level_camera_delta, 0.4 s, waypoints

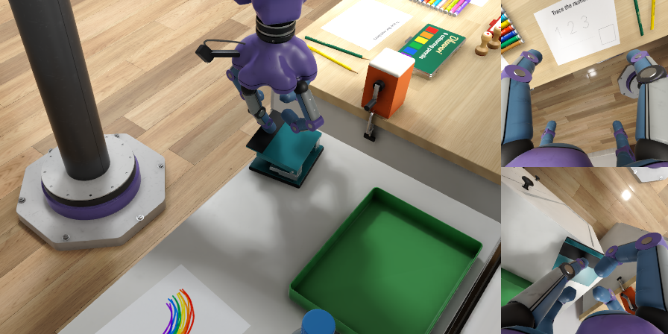R 42 646 723, 0 100 0, 71 0 71, 17, tips 0 -3 180, 34 0 132, 0 34 132, -34 0 132. L 231 628 1375, 0 100 0, -27 0 -96, 195, tips 0 110 179, 110 0 179, 0 -110 179, -110 0 179. Camera 720, 1 72 69, 100 -1 0

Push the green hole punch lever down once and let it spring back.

R499473500500500500503t500499500i500500500m500500500r500500500 L500500500
